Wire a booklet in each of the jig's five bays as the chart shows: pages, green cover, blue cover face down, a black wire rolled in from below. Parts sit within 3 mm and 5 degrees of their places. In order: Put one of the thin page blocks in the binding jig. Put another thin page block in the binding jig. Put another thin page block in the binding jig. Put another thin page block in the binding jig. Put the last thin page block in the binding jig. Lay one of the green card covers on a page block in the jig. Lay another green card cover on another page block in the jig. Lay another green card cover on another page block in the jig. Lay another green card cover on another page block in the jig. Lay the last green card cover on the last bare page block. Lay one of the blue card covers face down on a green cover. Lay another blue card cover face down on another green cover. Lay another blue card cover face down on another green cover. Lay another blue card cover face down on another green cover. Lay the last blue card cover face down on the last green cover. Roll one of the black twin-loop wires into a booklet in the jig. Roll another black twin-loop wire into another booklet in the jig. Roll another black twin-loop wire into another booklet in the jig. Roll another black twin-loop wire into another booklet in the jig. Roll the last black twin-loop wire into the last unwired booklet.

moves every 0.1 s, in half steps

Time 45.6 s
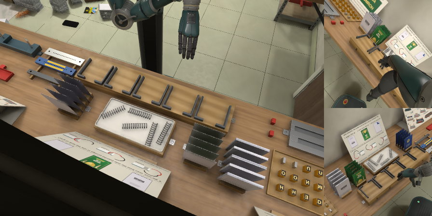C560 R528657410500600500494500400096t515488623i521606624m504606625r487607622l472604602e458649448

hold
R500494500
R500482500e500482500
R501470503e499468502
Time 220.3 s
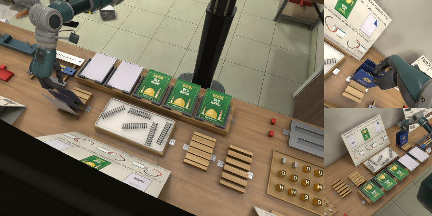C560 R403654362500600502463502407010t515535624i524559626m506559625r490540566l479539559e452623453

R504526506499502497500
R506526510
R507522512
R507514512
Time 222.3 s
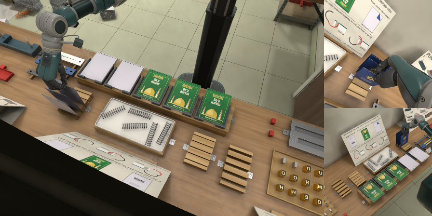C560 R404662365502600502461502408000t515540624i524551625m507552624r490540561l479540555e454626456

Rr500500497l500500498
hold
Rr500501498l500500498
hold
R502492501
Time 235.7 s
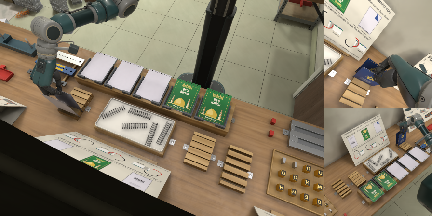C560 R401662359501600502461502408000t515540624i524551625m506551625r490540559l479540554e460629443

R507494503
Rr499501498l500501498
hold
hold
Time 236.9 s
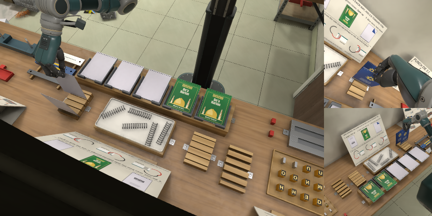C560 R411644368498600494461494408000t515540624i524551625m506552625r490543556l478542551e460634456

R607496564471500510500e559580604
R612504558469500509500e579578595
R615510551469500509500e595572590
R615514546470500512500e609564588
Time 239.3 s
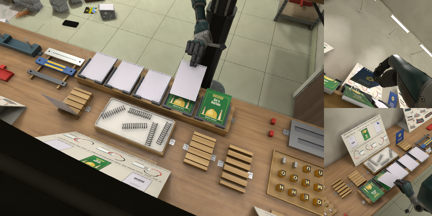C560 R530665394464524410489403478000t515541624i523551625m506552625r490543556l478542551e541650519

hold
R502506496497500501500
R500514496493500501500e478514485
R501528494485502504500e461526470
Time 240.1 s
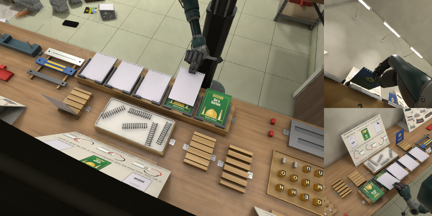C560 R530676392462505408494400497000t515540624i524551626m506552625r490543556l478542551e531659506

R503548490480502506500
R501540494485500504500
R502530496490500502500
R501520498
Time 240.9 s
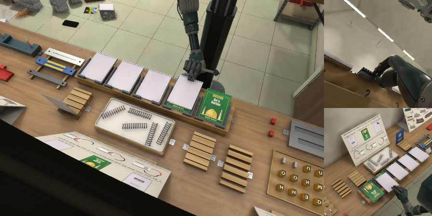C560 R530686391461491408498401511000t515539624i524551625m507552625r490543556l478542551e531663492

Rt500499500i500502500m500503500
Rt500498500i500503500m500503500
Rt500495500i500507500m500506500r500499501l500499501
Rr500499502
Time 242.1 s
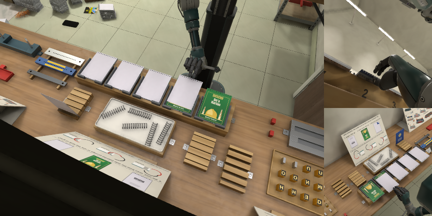C560 R531686395461497408496400505011t515533624i524559626m507560625r490540565l479539559e532661498

R501484503549498486500e493466588
R496480494557498483500e490462586
R496480489560498482500e497464572
R496482480552496485500e519472549
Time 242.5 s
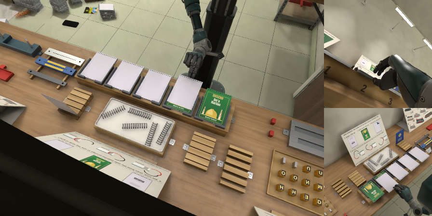C560 R530684395464538415484407466011t515533624i524559626m507560625r490540566l479539559e531654515

R493486472539496488500e544480523
R491492469527498491500e548490501
R490496471516500494500
R491500478
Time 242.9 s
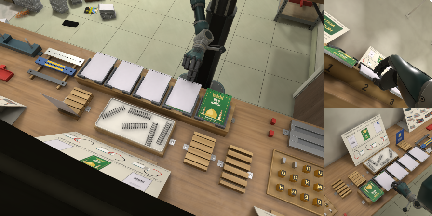C560 R529682389469558425478418446011t515533624i524559626m507560625r490540566l479539559e540651517

R495500487
hold
R499500497500500500500t500501500
hold
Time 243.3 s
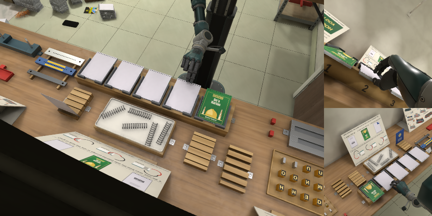C560 R528682388469558425478419446012t515533624i524559626m507560625r490540566l479539559e541652516

R502502496
Rt500502500
R503500499
R502498505
R502486514500498500500
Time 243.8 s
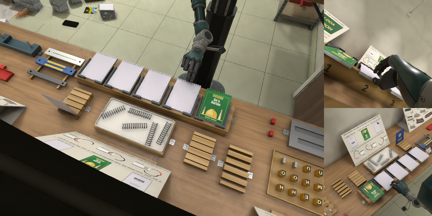C560 R528682388469558425478419446010t515534624i524559626m507560625r490540566l479539559e541651517

R497468521500492500500
R468446520500482500500
R436430514500472500500
R406430506500470500500
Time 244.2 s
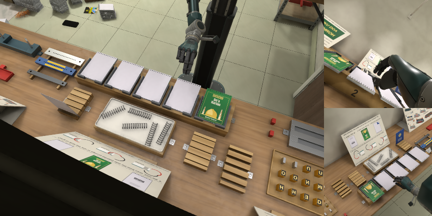C560 R522671392479559422485419443010t515535624i524559626m507560625r490540566l479539559e533648524

R387438495500474500500
R378450486500478500500
R375460482500484500500
R371466478500490500500
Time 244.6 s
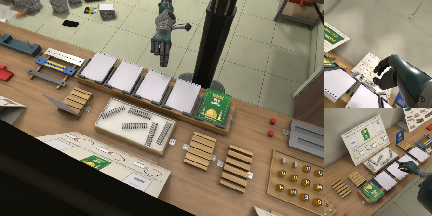C560 R500660391492559419494419442010t515535624i524559626m507560625r490540566l479539559e503645525

R371470474502492501500
R372474470e327410464
R373476468504498502500e348398456
R373480464513500502500e386410452
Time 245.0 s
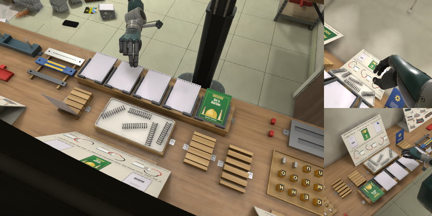C560 R468653384497560420497420440010t515535624i524559626m507560625r490540566l479539559e467628517

R374482457521502501500e412422447
R376482454529506499500
R377484452536508499500
R382488450543510498500e464492427
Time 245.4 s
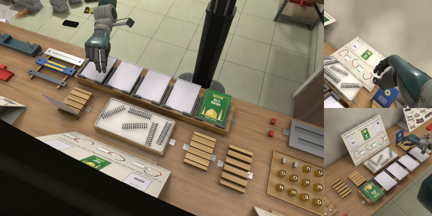C560 R440650374496575434495434425010t515535624i524559626m507560625r490540566l479539559e451614504

R386490446546512497500e488540410
R398496445546514496500e502562384
R406500442546516496500e506550359
R416504440547518494500e508530340
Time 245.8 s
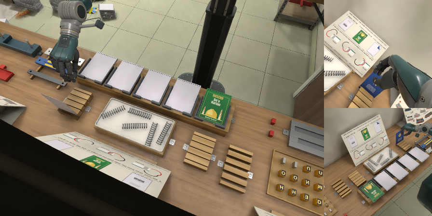C560 R415649364494593463484463409010t515535624i524559626m507560625r490540566l479539559e450623480

R427510440548520492500e513506333
R437516441546522491500e514474332
R453516449539520492500e515452357
R472514462529518496500
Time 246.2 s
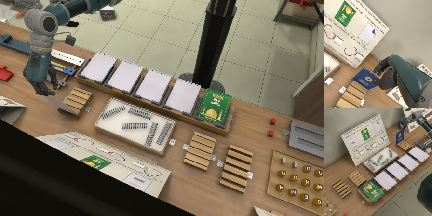C560 R401652354499600492469492405010t515535624i524559626m507560625r490540566l479539559e452619446

R487510481516512499500
R499504493506504501500
hold
hold
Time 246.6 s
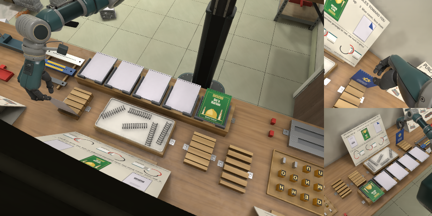C560 R398654350501600503462503407010t515535624i524559626m507560625r490540566l479539559e453614438

R506500501
hold
R504500502
R503508504
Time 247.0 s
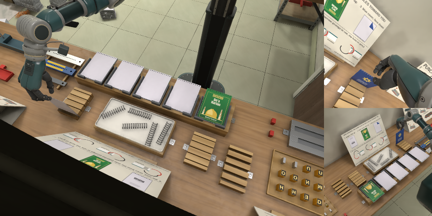C560 R398655350501600503462503407010t515535624i524559626m507560625r490540566l479539559e454615438

R505518504498502499500
R507526508
R507528512498502499500
R507522514
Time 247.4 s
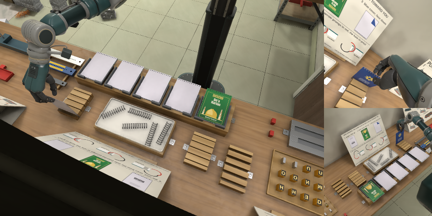C560 R399660352502600502461503408010t515535624i524559626m507560625r490540566l479539559e454618440

R507512512
hold
hold
Ri500499500m500499500
Rt500504500i500494500m500495500
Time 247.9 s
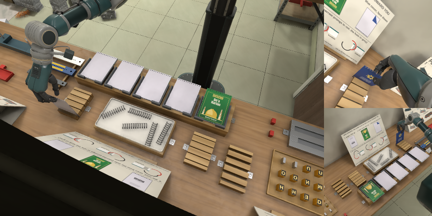C560 R399662353502600502461502408010t515535624i524559626m507560625r490540566l479539559e454619442

hold
Rt500505500i500494500m500495500
Rt500504500i499495500m500494500
Rt500504500
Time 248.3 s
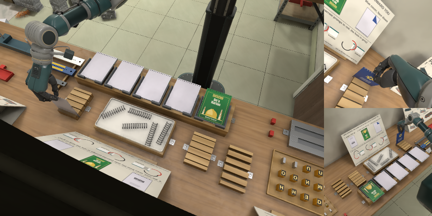C560 R399662353502600502461502408000t515539625i524553626m507553626r490540566l479539559e454619442

Rt500502499i499497499m499499499
Rt501508497i499496498m499498498r500500498l500500499
Rt501513495i499494497m499496497r500500497l500500497
Rm500495497l501500497
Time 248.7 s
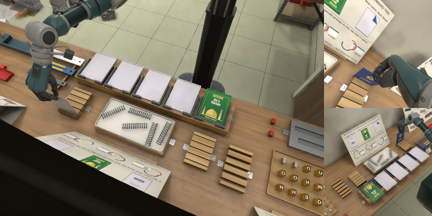C560 R399662353502600502461502408000t515540624i524552626m506552625r490540564l479539558e454619442

Ri498493497m500494497r500500497
R504498502t501512496r500500497l501501498e489484504
Rl500500498e482474509
Rm499495498r500500497l500500498e483472507
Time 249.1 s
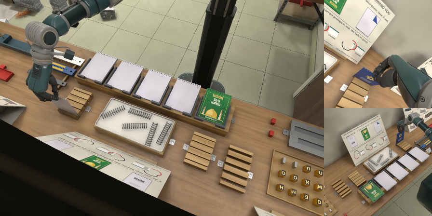C560 R399662353501600502461502408000t515541624i524551625m507552625r490540561l479540555e452617443

Rl500500498e487476505
R504498502r500501497l500501498e487476505
Re488476503
R503490504
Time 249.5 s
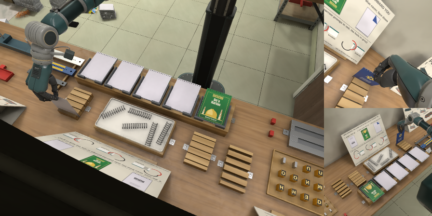C560 R399662353501600502461502408000t515541624i524551625m506552625r490540558l479540553e449611446

R503478504r499501498l500501499
R508454506
R514436513
R532430531497500501500r500502499l500501499
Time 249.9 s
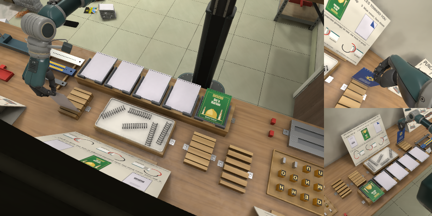C560 R400653354501600502461502408000t515541624i524551625m506552625r490541556l478541552e447609449

R554438550492500503500
R576458563486500507500
R593478565479500508500e484484626
R609494559477500507500e491472620
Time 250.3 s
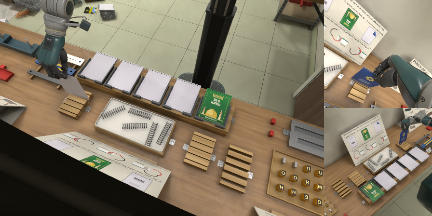C560 R414644366496600491461491408000t515541624i524551625m506552625r490543556l478542551e442606473

R616500553474500508500e496462605
R620506546473500509500
R622510541473498509500
R625512535474498508500
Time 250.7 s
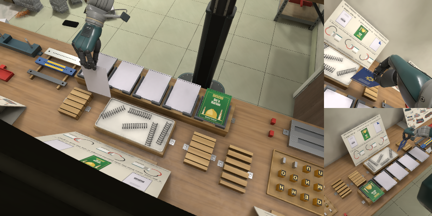C560 R439645375488595473463470412000t515541624i524551625m506552625r490543556l478542551e442599492

R625512531474500508500
R624512528473500509500
R624510524473500509500
R623510521473500509500
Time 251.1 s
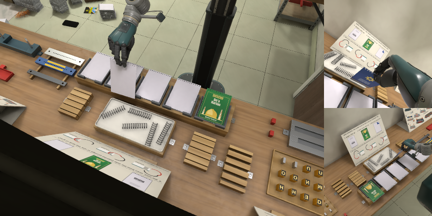C560 R466647380482587455466452419000t515541624i524551625m506552625r490543556l478542551e445608496

R622512518473500509500
R624514515473500509500e565614502
R625514513474500512500i499494498m500494497
R624514510474500512500
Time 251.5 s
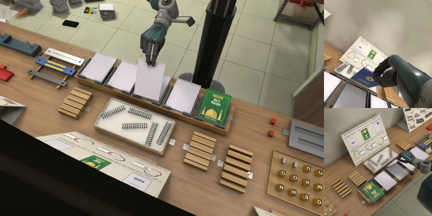C560 R492650383476576439470435431000t515541624i524551625m506552625r490543556l478542551e460633496

R622516510474500512500
R621516507472500511500e598580498
R623516503473500509500e595566492
R622518501473498509500e593556487
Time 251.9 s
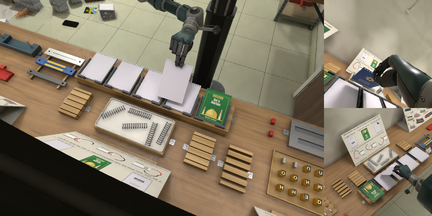C560 R515654384471562427475422443000t515541624i524551626m507552625r490543556l478542551e483652495

R622520501472498511500e591546481
R623522499472500513500e587540471
R622524496472500513500e583534460
R615530491472500511500
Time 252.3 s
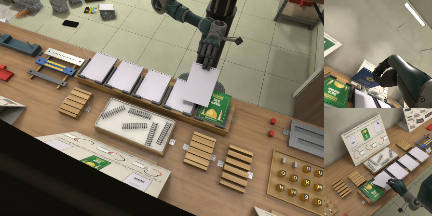C560 R544659384466541416483409462000t515541624i524551626m507552625r490543556l478542551e503661489

R604536487472498511500
R578534491478498509500
R547528494488498506500
R522518495495498502500
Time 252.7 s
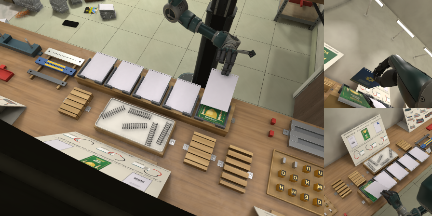C560 R561665381465525410489403477000t515541624i524551626m507552625r490543556l478542551e516665480

hold
hold
hold
hold
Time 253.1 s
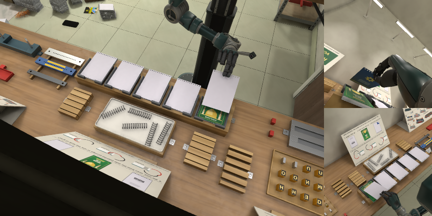C560 R562666381465524410489403478000t515541624i524551626m507552625r490543556l478542551e516665480

hold
R499504497
hold
hold
hold
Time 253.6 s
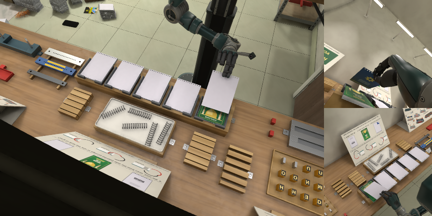C560 R562666381465524410489403478000t515541624i524551626m507552625r490543556l478542551e516665479

R503506499497502501500
R501514498492502503500
R503528495487502505500
R502540492482502505500
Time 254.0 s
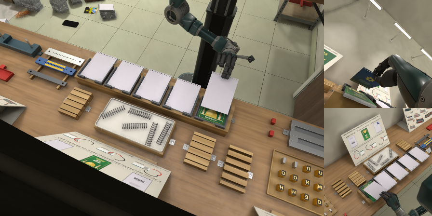C560 R561669380463519409491402483000t515541624i524551626m507552625r490543556l478542551e517665477

R501548489477502507500
R501550489474502508500
R503552490475502506500
R503548490480502506500
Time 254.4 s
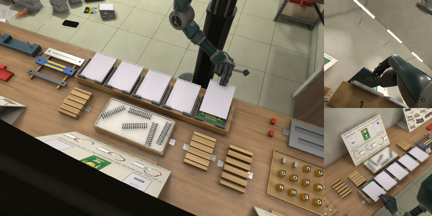C560 R561679378461500408496400502000t515541624i524551626m507552625r490543556l478542551e524665467

R501540494487502505500e536492448
R501530498492502503500e526492459
R500520500495500502500
R502514501497500501500t501509497i498496499m499495498
